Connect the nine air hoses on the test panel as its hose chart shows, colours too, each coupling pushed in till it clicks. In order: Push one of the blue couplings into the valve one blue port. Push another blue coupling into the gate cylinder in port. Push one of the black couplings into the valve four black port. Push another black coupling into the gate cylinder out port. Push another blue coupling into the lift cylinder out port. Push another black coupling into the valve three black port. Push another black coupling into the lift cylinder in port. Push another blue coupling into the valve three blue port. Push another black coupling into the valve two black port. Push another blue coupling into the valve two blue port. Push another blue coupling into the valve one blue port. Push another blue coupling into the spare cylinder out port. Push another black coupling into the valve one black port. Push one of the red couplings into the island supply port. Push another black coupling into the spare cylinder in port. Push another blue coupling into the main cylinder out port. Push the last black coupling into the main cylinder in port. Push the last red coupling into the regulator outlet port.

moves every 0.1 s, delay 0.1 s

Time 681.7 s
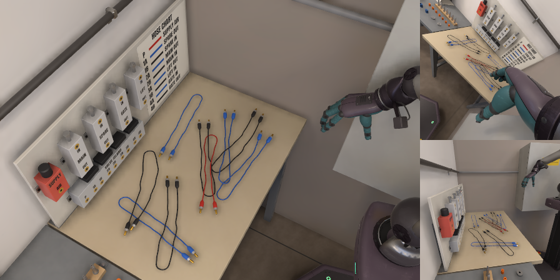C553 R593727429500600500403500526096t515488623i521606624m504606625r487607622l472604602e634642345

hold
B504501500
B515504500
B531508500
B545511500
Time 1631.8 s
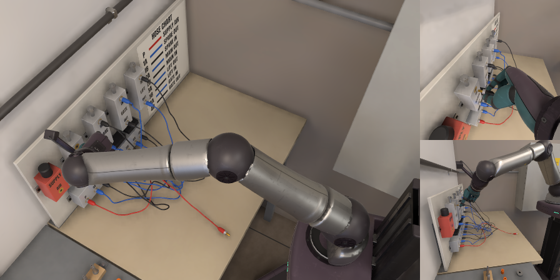C553 R415741421452583530553500585003t516534624i516558626m507544564r490543557l478541552e512674371

R498499503
hold
hold
hold
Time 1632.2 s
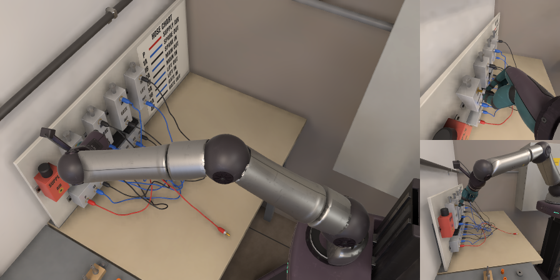C553 R414741422454583530553500585003t516534624i516558626m507544564r490543557l478541552e510676372

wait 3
R502498501
hold
hold
R502499501
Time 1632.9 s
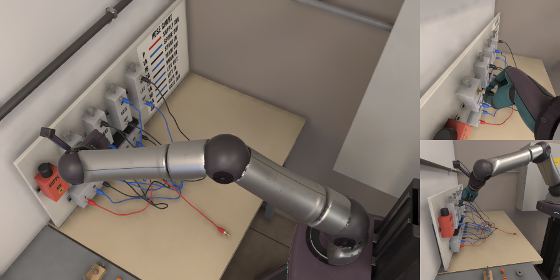C553 R414740422453583530553500585003t516534624i516558626m507544564r490543557l478541552e510676372

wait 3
R501500501
R500500501
R499500501
R498500502
hold
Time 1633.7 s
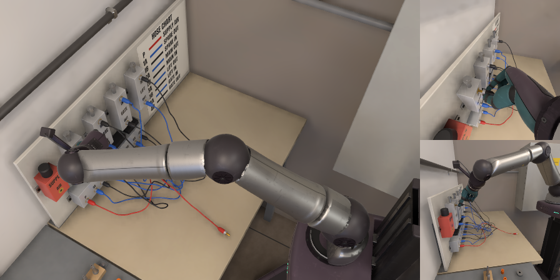C553 R414741423453583530553500585003t516534624i516558626m507544564r490543557l478541552e510676372

hold
hold
hold
Rt502508498i502491497
R500499501t502509498r499500499l500500499
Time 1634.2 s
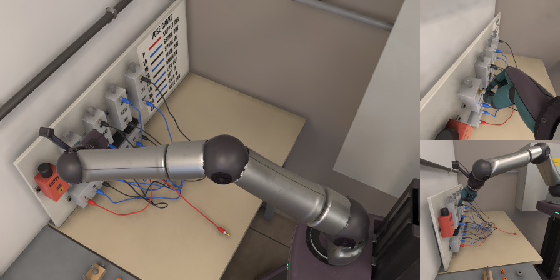C553 R413741423454583530553500585002t516534624i516558626m507544564r490543557l478541552e509677372

R499499502500501500500i502490497m500501499
Rt502510497i501490496
R499499502500502500500t502512496i501488495
Rt502514495i502486494
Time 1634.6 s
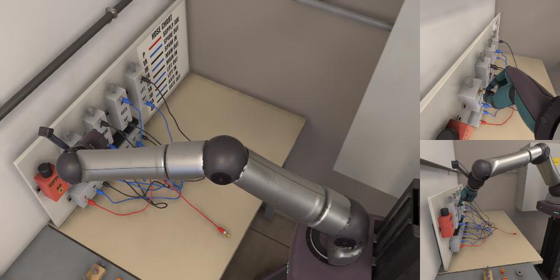C553 R413741423454584530554500584003t516534625i516558626m507545563r490543556l478541551e509678372

R500499501500502500500t503515495i503484494
R499499502500502500500t503517494i503482493
R499499502500503500500t504519493i504481492
R499499502500503500500
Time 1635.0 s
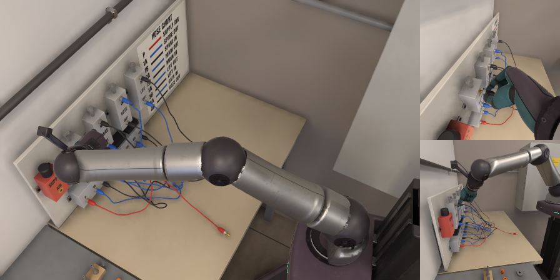C553 R413741423455584531555500583002t515535624i516558625m507545563r489543556l478541551e508679372

R498499502500503500500i503480492
R497499502
R497499502
R497500502
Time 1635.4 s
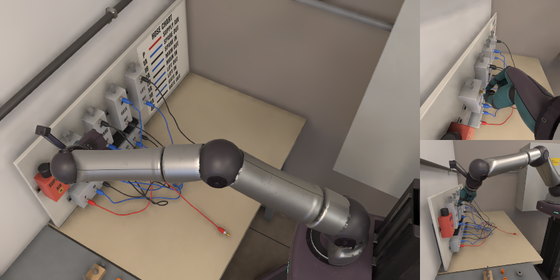C553 R412741423456584532558499582001t514536624i517558626m507545563r489543556l478541551e507681372

R497500503t507517494i503480492
hold
hold
hold
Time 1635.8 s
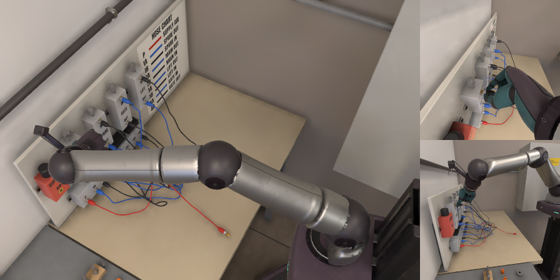C553 R412741423456584532558499581002t515536624i516558625m507545563r489543556l478541551e506682372

hold
hold
hold
hold
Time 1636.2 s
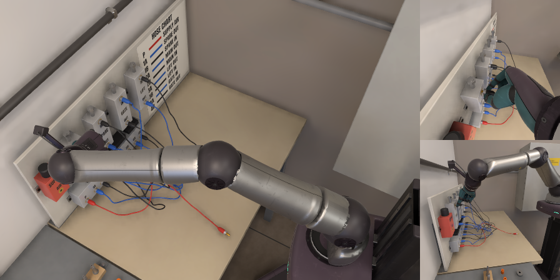C553 R411741423456584532558499581002t515536624i516558625m507545563r489543556l478541551e506682372

hold
R501499502t504511497i502488496
R503499501500501502500t500502500i500498500
R505500499502501509500t500498500i500502500
R509502497505502517500t500497500i499504500
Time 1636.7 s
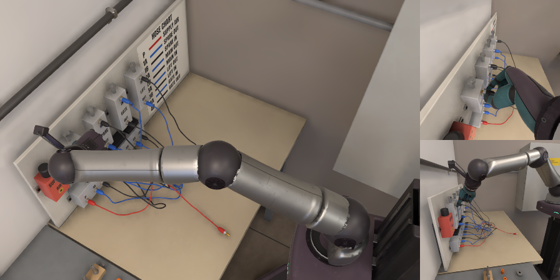C553 R412741423456584532558499581003t515535624i516559626m507545563r489543556l478541551e506682372

R513504495507502523500i500503499e518471481
R516504494507502526500t501498500
R516505493508502527500i500501500m500500502r500498502l500499502
R515506494508502528500t500499500m500498506r500499504l500499503
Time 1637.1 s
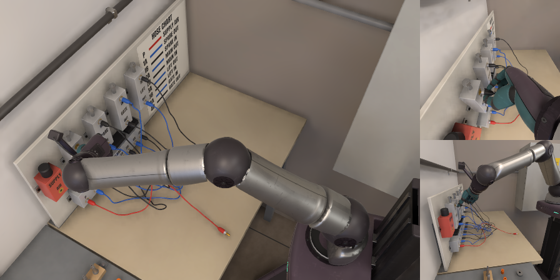C553 R413741422441571538559506580007t515532624i515563625m507545563r489543556l478541551e511674368

R513506495508503528500m499499504l501497504
R510505497507502527500m499499507r500499506l501499505
R507503498505502520500m499501504
Rm500501504r500499505l500501503
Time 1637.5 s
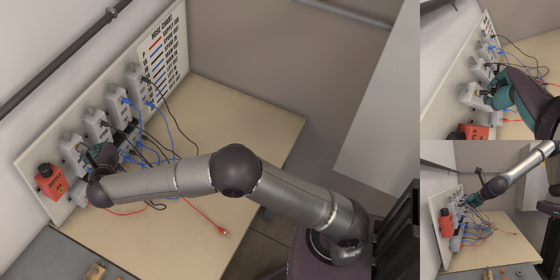C553 R416742421424548545558517580008t515531624i515563626m506544568r490541561l478539556e514670360

Rm500500502r500500502l500500502
Rm500499503
Rm500500502r500500501
Rm500500502
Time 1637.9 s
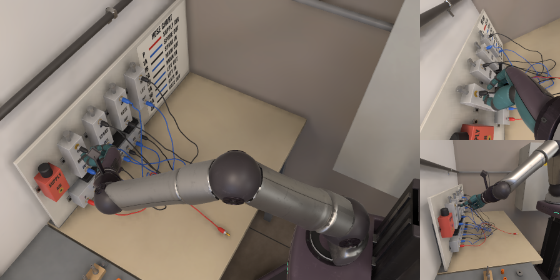C553 R417742421420539546556521580008t515531624i515563626m506543573r490540566l478539559e514670357

Rt500504500i500495500
R501500501
R501501501t500504500i501494500l501500500
Rt500504500i501494500
Rt500504500i501494500
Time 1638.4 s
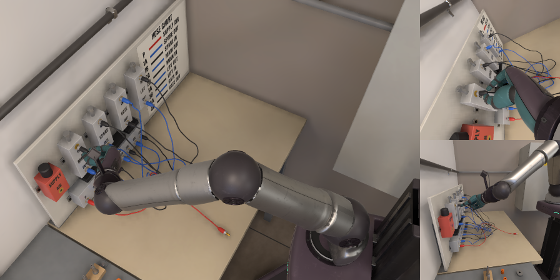C553 R417742421420539546557521580002t515535624i516558626m506544575r490540566l478539559e514670357

Rt500501500i500497500
Rt500505498i501493497m500500499r500500499
Rt501511496i502488495m500500497r500500497l500500498
Rt502516494i503484493l501500497
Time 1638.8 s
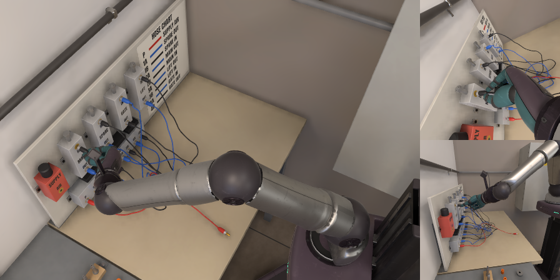C553 R417743421420539546557521580000t515536625i516555626m506544574r490540566l479539559e514671357

R500499501t502517494i503483493m500500497r500500497
R499498502m500500497r500500497l501501497
R498498502m500500497r500500497
R496497503t502517494i503482493m500500497r500500497l500500498
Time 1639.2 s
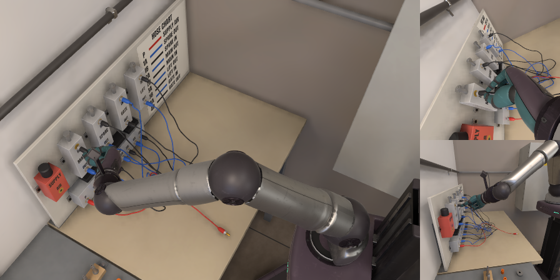C553 R417743421420539546557521580000t515537624i516554625m506544571r490540562l479540556e514671357

R495498504m500500497r500501497l500500498
R493498505m500500497l500500498
R492498505t502517494m500500497r500501497l500501498
R491498506
